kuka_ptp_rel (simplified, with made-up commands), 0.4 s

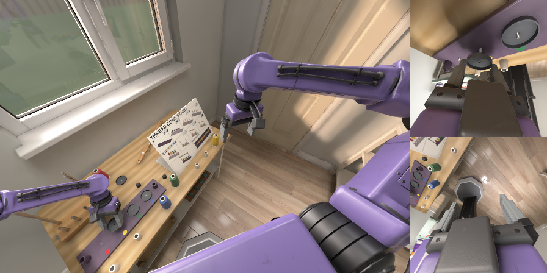R joints 157 56 44 122 -22 -105 84, 390 -231 429, 0 0 -100, 0 -100 0, 94. L joints 107 44 25 100 -42 -74 45, 348 329 76, -49 7 -87, -13 -99 0, 57. Torso joints 829. Base. Camera 124 -24 782, 62 -20 -76, -31 -95 0

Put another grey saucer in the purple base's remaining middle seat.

R: PTP_REL {A1 0.02, A2 0.05, A3 -0.02, A4 0.02, A5 -0.01, A6 -0.02, A7 0.00}
L: PTP_REL {A1 -4.51, A2 -1.43, A3 0.83, A4 -3.32, A5 -0.42, A6 2.64, A7 -2.23}
L: GRIP(54.0)
